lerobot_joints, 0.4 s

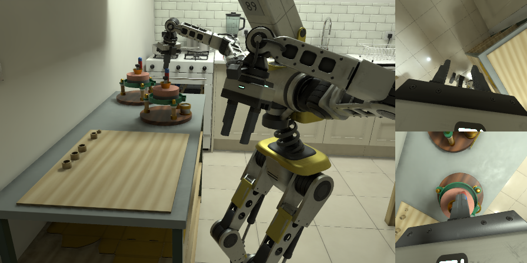R joints 71 119 -57 80 -94 95 41, 156 -716 261, 6 -26 -96, -98 -21 -1, 0. L joints 131 65 -102 118 101 -97 -116, 397 284 293, 30 6 -95, 21 -98 0, 50. Torso joints 386. Base. Camera 797 861 575, -43 -82 -37, -89 46 2
{"right_j1.pos": 71.1, "right_j2.pos": 119.1, "right_j3.pos": -57.3, "right_j4.pos": 80.5, "right_j5.pos": -93.6, "right_j6.pos": 95.5, "right_j7.pos": 41.0, "right_grip.pos": 0, "left_j1.pos": 131.2, "left_j2.pos": 65.0, "left_j3.pos": -101.8, "left_j4.pos": 117.8, "left_j5.pos": 101.2, "left_j6.pos": -96.9, "left_j7.pos": -116.3, "left_grip.pos": 46, "t1.pos": 386.0, "forward.pos": 0.0, "left.pos": 0.0, "turn_left.pos": 0.0}

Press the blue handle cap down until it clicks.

{"right_j1.pos": 70.5, "right_j2.pos": 118.6, "right_j3.pos": -56.8, "right_j4.pos": 79.8, "right_j5.pos": -93.5, "right_j6.pos": 96.1, "right_j7.pos": 40.8, "right_grip.pos": 0, "left_j1.pos": 131.3, "left_j2.pos": 64.8, "left_j3.pos": -101.7, "left_j4.pos": 117.7, "left_j5.pos": 101.4, "left_j6.pos": -97.1, "left_j7.pos": -116.3, "left_grip.pos": 46, "t1.pos": 385.5, "forward.pos": 0.0, "left.pos": 0.0, "turn_left.pos": 0.0}
